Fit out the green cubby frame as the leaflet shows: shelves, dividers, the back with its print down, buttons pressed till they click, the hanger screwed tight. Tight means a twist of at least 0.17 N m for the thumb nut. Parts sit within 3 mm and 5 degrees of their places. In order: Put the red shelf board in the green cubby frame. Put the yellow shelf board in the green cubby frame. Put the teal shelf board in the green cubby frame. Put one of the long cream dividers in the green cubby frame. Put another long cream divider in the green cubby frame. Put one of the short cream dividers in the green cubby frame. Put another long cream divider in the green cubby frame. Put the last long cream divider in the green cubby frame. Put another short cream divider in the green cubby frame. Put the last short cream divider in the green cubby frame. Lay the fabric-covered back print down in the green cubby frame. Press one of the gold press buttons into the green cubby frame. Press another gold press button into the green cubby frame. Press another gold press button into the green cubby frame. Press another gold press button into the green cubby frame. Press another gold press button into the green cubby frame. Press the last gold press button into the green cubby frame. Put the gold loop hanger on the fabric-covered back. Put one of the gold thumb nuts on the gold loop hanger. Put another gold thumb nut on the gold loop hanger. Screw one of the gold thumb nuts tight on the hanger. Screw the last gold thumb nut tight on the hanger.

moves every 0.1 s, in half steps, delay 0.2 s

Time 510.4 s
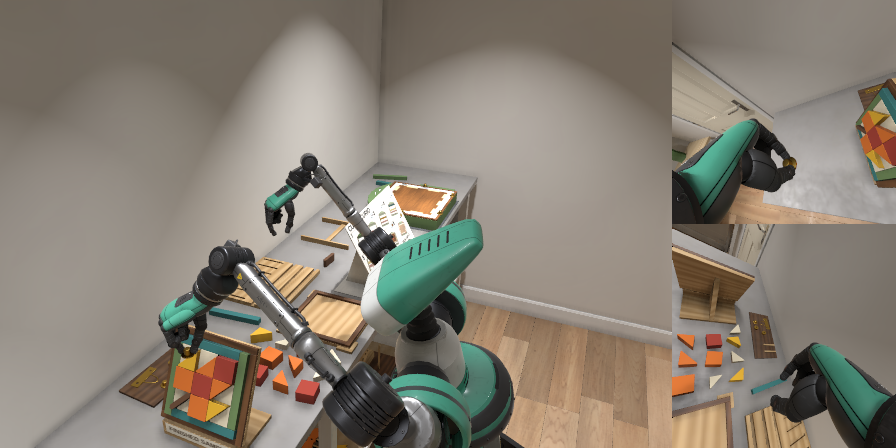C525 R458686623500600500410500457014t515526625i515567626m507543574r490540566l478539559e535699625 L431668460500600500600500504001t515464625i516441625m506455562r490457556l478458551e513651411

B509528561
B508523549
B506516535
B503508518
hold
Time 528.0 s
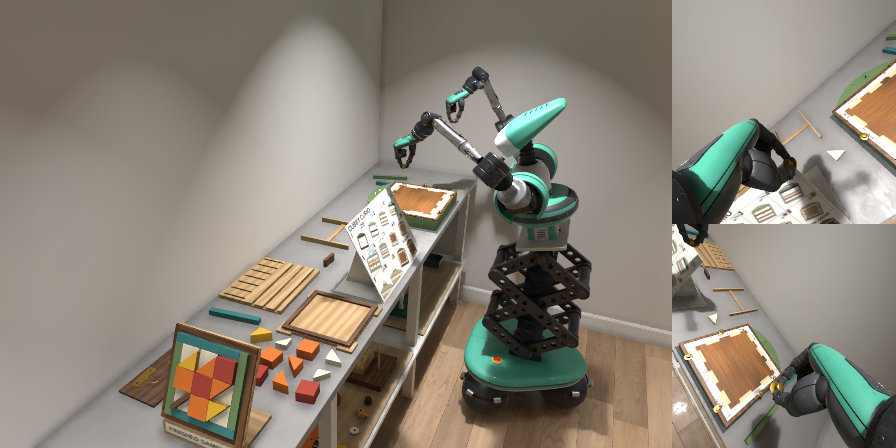C525 R639667873500600499400500502002t515535625i516558626m507545563r490543556l478542551e708684897 L571685772500600500587500450001t516464625i516441625m506455562r490457556l478458551e632661687

R496498495502500499500 B498492498
R497498495
R499498494
hold
hold
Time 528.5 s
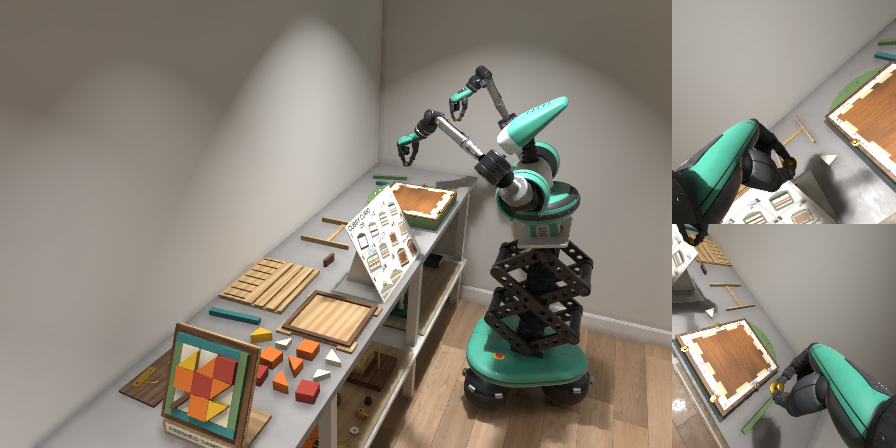C525 R643667878500600500400500503002t515535625i516558626m507545563r490543556l478542551e713684903 L574685778500600500586501449001t516464625i516441625m506455562r490457556l478458551e635661694

hold
hold
hold
hold
L501498497
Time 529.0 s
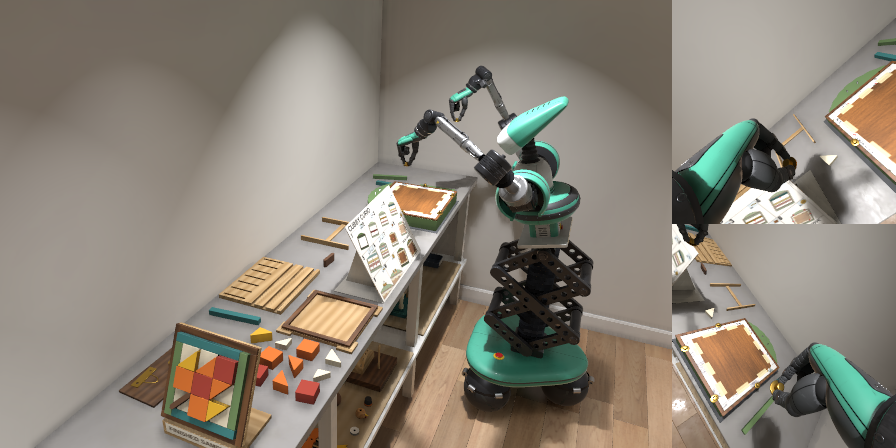C525 R643667878500600500400500503002t515535625i516558626m507545563r490543556l478542551e713684903 L574685778500600500586501449001t516464625i516441625m506455562r490457556l478458551e635661694

L505496491500502500500
L510492480500504500500e517498485
L514488464500506500500e529496477
L518484454500508500500e536496469
L522482445500510500500e541500465
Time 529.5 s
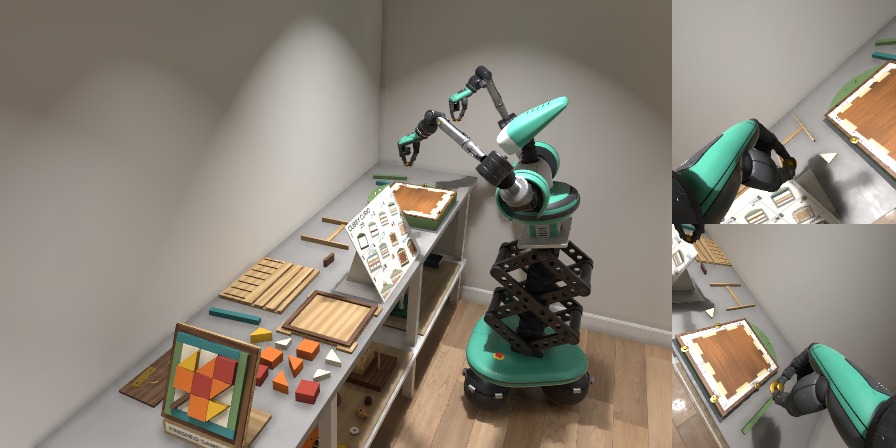C525 R642668878500600500400500503002t515535625i516558626m507545563r490543556l478542551e713684903 L575684775500600500585500448001t516464625i516441625m506455562r490457556l478458551e636662692

L529482440500512500500e548502461
L533484435499514498500e550506461
L535484434497516499500e552506464
L535484439497518499500e552506466
L535488443499518498500e551508471
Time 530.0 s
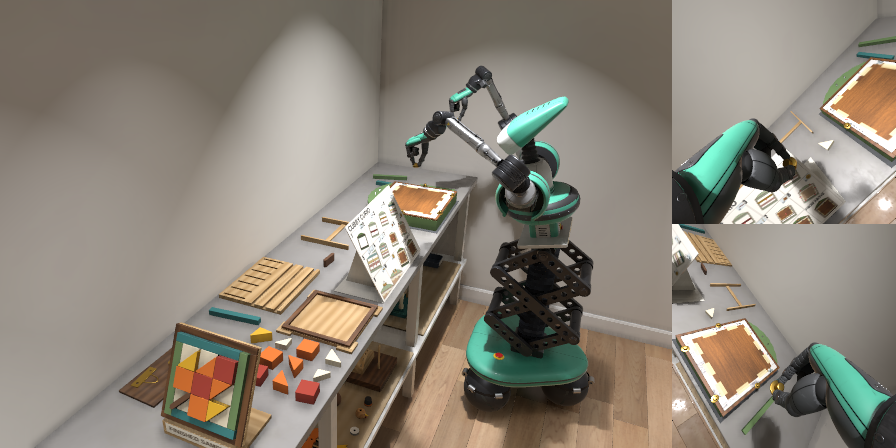C525 R642667878500600500400500503002t515535625i516558626m507545563r490543556l478542551e713684902 L582680760500600501579501439001t516464625i516441625m506455562r490457556l478458551e648662683

L534490450500516500500e546506476
L533494458499514498500e540506481
L526492467497514499500e532504487
L518496478497510499500e521502492
L510498489500506500500e512500497
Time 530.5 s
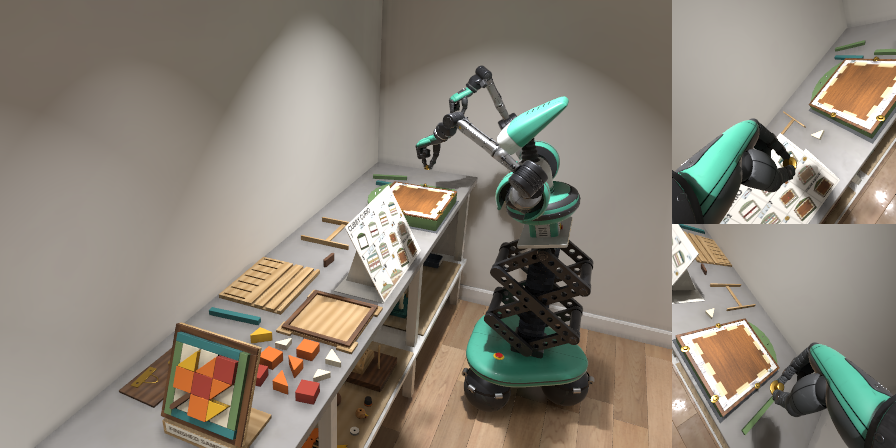C525 R643667878500600500400500503002t515535625i516558626m507545563r490543556l478542551e713684902 L591678748500600501570500428001t516464625i516441625m506455562r490457556l478458551e660665676

L503498496500502500500
hold
hold
hold
hold
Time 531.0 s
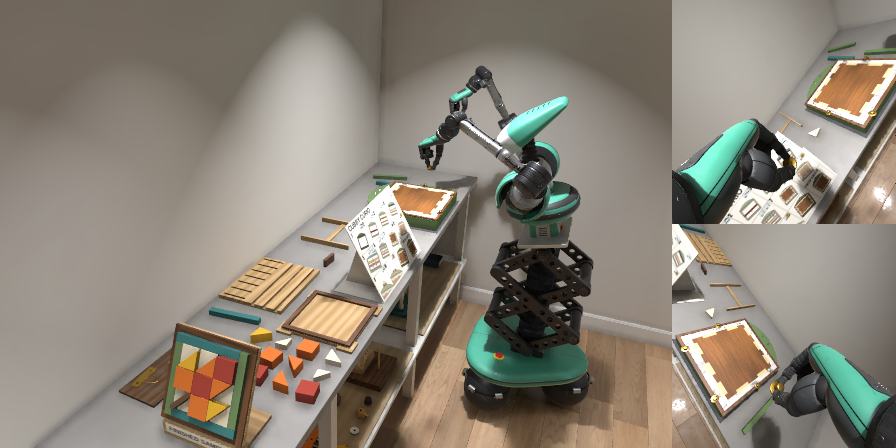C525 R642667878500600500400500503002t515535625i516558626m507545563r490543556l478542551e713684902 L592677745500600500567500426001t516464625i516441625m506455562r490457556l478458551e663665675

hold
L503500501
hold
L501500502
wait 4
L499502494500498500500
L498506483500496500500
L496514473500492500500e498526483
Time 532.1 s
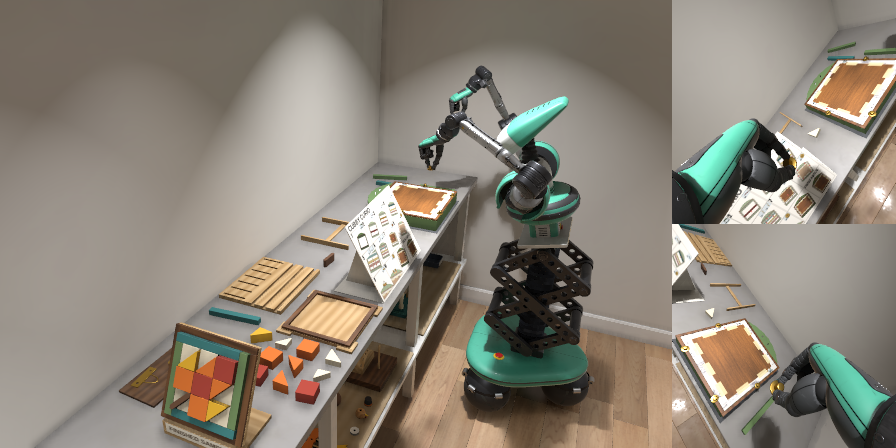C525 R642667878500600500400500503002t515535625i516558626m507545563r490543556l478542551e713684902 L593678746500600500567500426001t516464625i516441625m506455562r490457556l478458551e663665675

L494524465500490500500e493540477
L491534462500488500500e489554472
L491544467500490500500e480566472
L490548480500492500500e466576476
L492546497498494501500e451578486
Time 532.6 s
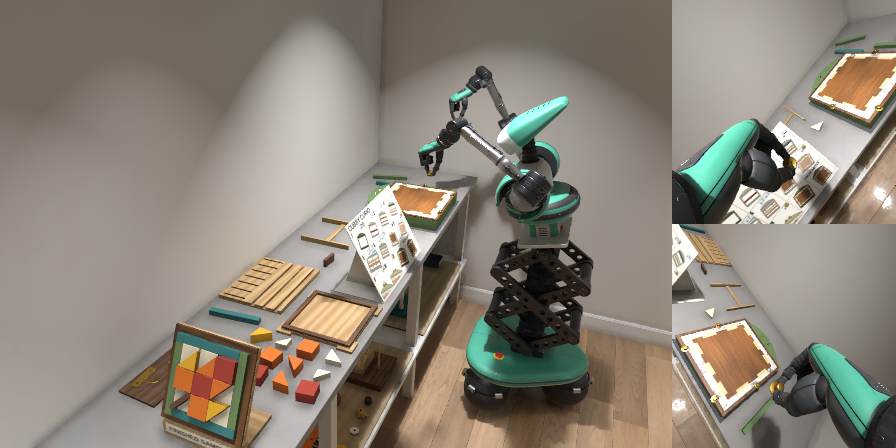C525 R643667878500600500400500503002t515535625i516558626m507545563r490543556l478542551e713684903 L591682739500600500572500430001t516464625i516441625m506455562r490457556l478458551e662673670

L494540510e439578498
L495532518e431578509
L497526517499500498500e434574516
L499516512e447564519
Re499500498 L499512512e452550521
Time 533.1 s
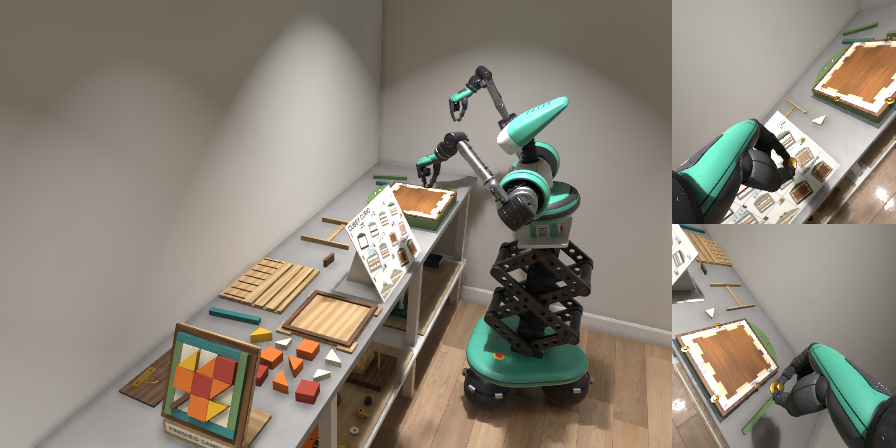C525 R642667878500600500400500503002t515535625i516558626m507545563r490543556l478542551e713684902 L589693739500600500575500434001t515464625i516441625m506455562r490457556l478458551e649693667

Re499498498 L500510522500502500500e467528518
Re499500498 L501516539498504501500e471514518
L503522556498506501500e462514523
L506518573500508500500e450514535
L512512585500508500500e442510546
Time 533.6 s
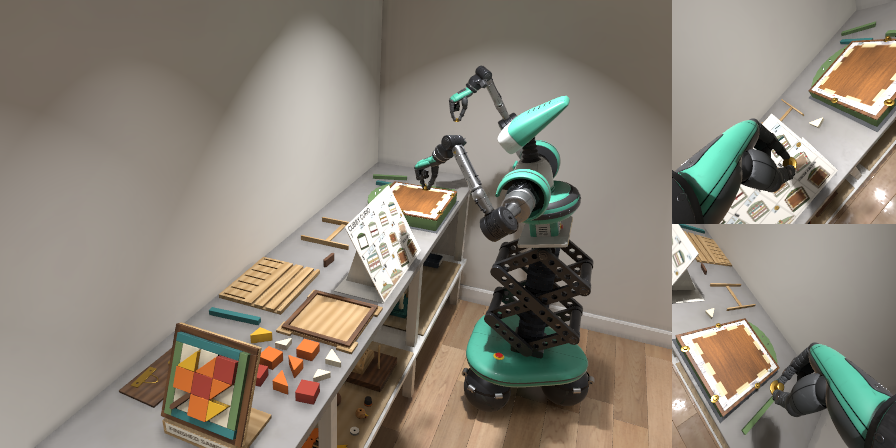C525 R643667877500600500400500503002t515535625i516558626m507545563r490543556l478542551e713684903 L589698744501600500574500433001t515464625i516441625m506455562r490457556l478458551e638703672

L517502590500508500500e441500553
L522494587501508502500e446492555
L525490579503506501500e455488550
L525490566502506499500e463488547
L520490550e472488538
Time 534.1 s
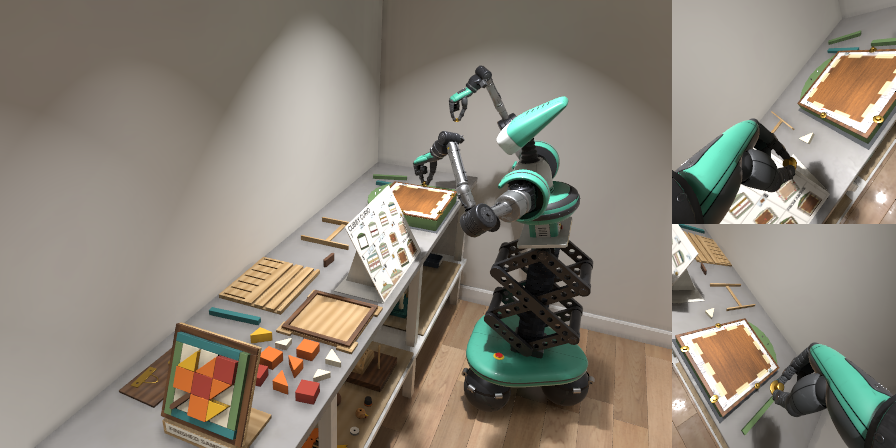C525 R642667878500600500400500503002t515535625i516558626m507545563r490543556l478542551e713684902 L592700765500600499569499428001t515464625i516441625m506455562r490457556l478458551e624705684

L515492535e483490524
L509496518501502502500
hold
L503498501
hold
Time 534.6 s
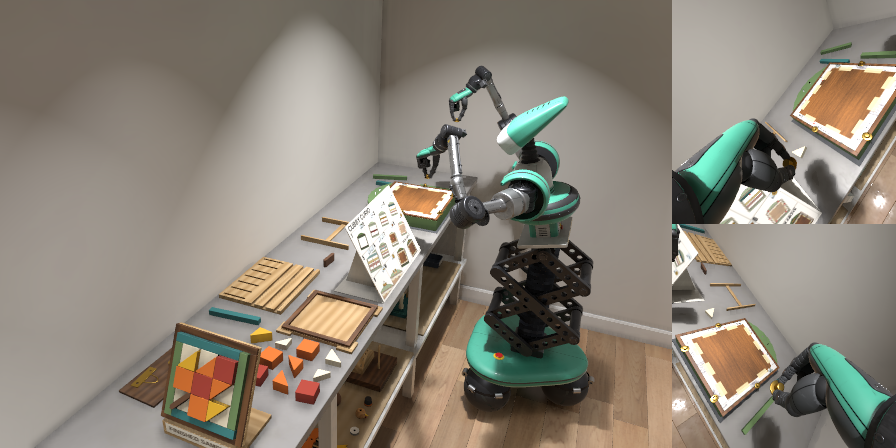C525 R642667878500600500400500503002t515535625i516558626m507545563r490543556l478542551e713684902 L596698777500600500567500426001t515464625i516441625m506455562r490457556l478458551e617702692

Rt500512496i502487495 L500498500
hold
L495502507
L487506519
L472512542
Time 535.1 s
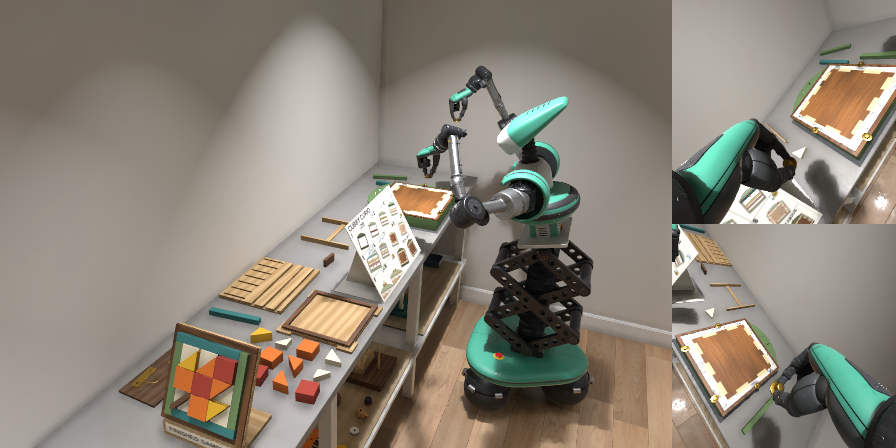C525 R642667878500600500400500503002t515534625i516558625m507545563r490543556l478542551e713684902 L596698777500600500567500426001t515464625i516441625m506455562r490457556l478458551e617702692

L458518565
L448524581
L442526588502500499500
L439526589
L440528591
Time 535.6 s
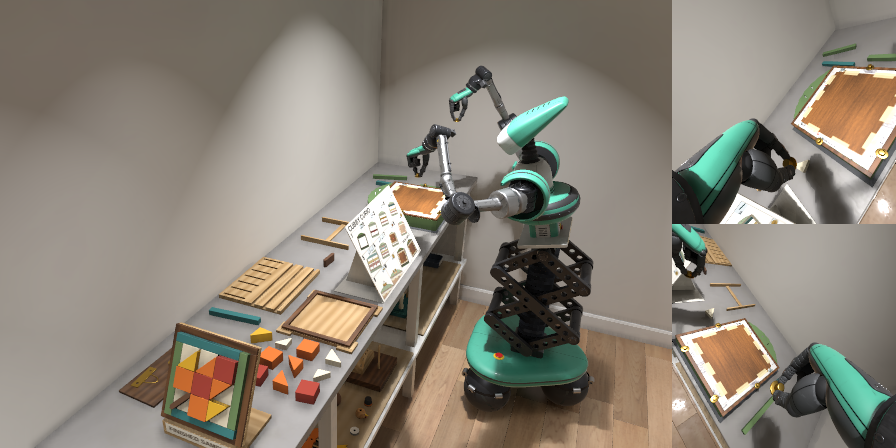C525 R642667878500600500400500503002t515534625i516558625m507545563r490543556l478542551e713684902 L587702791500600500567499425001t515464625i516441625m506455562r490457556l478458551e611703703

L440534589e482500573
L443540585e487502566
L446548581e490508562
Rt502513496i502487496 L449558578
L448566576
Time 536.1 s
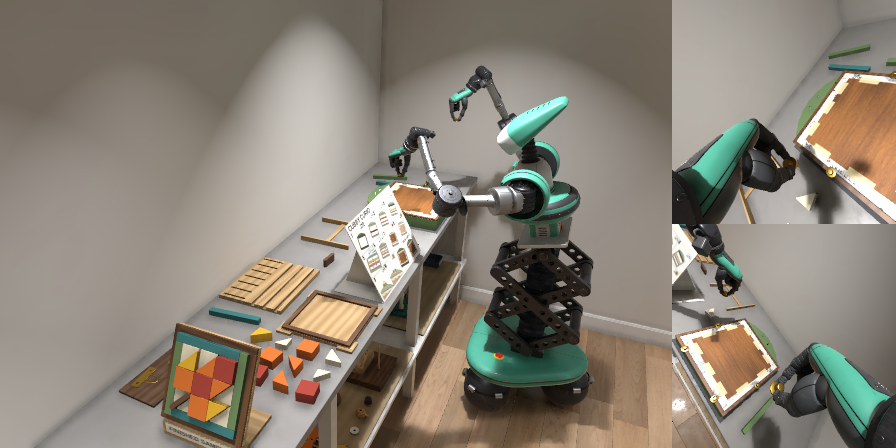C525 R642667878500600500400500503002t514534625i516558625m507545563r490543556l478542551e713684902 L572711813501600500567499425001t515464625i516441625m506455562r490457556l478458551e606704722

L448566576
L450568575
L451568574
L452568572
L455570568
